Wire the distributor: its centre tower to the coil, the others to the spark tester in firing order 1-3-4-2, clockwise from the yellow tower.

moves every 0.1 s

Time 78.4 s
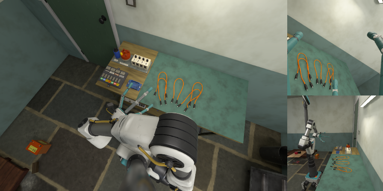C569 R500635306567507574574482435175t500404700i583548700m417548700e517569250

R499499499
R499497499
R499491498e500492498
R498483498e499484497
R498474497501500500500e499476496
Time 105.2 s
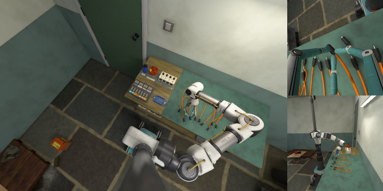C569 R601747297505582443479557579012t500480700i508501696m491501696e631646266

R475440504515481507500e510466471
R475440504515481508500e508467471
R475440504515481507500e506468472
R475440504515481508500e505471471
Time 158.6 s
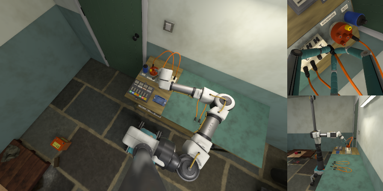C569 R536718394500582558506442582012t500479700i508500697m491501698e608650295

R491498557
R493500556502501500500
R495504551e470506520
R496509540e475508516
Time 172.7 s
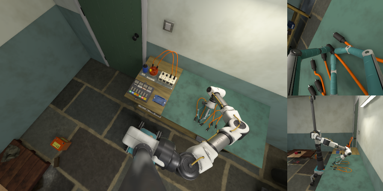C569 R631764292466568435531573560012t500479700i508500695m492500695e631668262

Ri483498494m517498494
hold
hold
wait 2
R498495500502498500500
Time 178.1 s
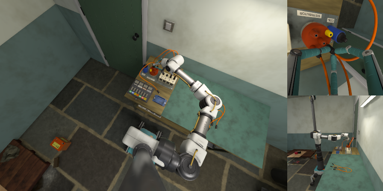C569 R526721415452575546454434559012t500479699i508500695m492500695e601663299

hold
hold
hold
hold
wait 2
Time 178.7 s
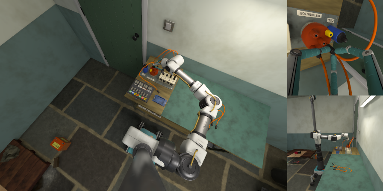C569 R526721415452575546454434559012t500479699i508500695m492500695e601663299

R499503498501500499500
R499507498502500498500e501500499
R499510498
R499509499
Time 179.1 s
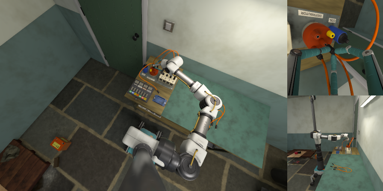C569 R526724415453575547453434558012t500479699i508500695m492500695e601664299

hold
hold
hold
hold
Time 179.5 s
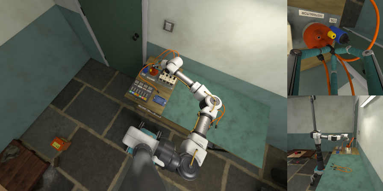C569 R526725415453575547453434558012t500480699i508501695m492501695e601664299

R498502500
R499505499
R500510498
R501513497
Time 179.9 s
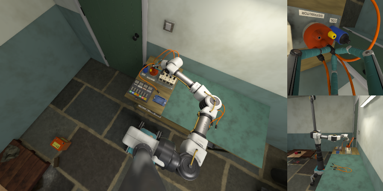C569 R526726415453575547453434558012t500480699i509502695m492502695e601665299

R502517497
R502519497
R503521497i482494493m515492494
Ri481491492
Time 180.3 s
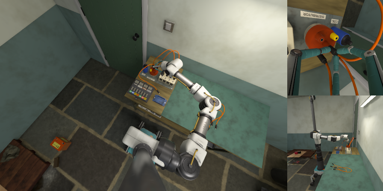C569 R527728415453574548453433557015t500480699i510506696m493507695e602667299

R502517498i481492493m515491494
hold
hold
hold
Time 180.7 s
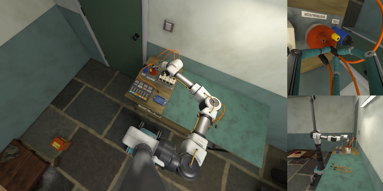C569 R527729416453574548453433557017t500480699i509508696m492509696e602668299

R498510500
R497507501
R495499503
R494492503
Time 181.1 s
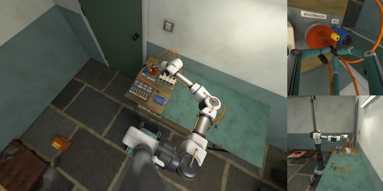C569 R527728416453574548453433558014t500480699i509505696m492506696e602667299

R494491503
hold
R497496500
hold
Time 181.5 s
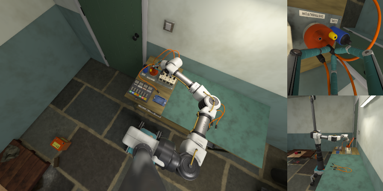C569 R526727415453575547453434558012t500479700i508500695m492501695e600666299

hold
Rt500502500i510512505m490511505
Ri512514506m488513505
Ri513515505m487514505
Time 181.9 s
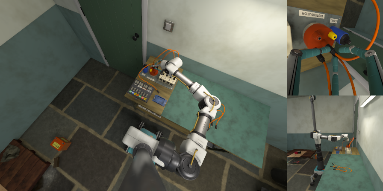C569 R526727415453575547453434558023t500480700i514509699m486509699e601666299

Ri505503501m495503501
R500499498i499497499m501498499
R502497496t500502500i497496499m503496499
R504495491i497497499m503497499
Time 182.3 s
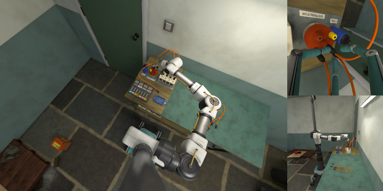C569 R526726415453575547453434558028t500481700i518511700m482511700e601666298

R506492486
R506487480t500499500e519491487
R505481476
R502474475
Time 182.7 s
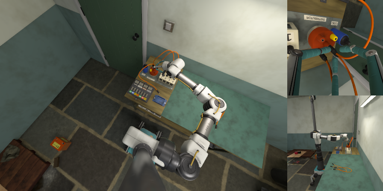C569 R528722409453575547453434558026t500481700i517510699m483510699e606663295

R501470476
R500472481
R499477486
R498485492
